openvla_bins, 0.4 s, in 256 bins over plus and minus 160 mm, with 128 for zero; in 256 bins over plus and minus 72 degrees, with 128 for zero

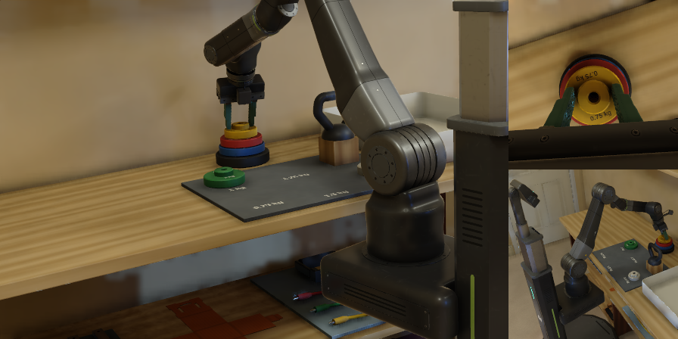R -36 -119 2101, -3 81 58, 97 -13 23, 48. Camera 1296, -7 -96 -26

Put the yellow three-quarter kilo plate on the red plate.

127 125 128 128 128 128 154
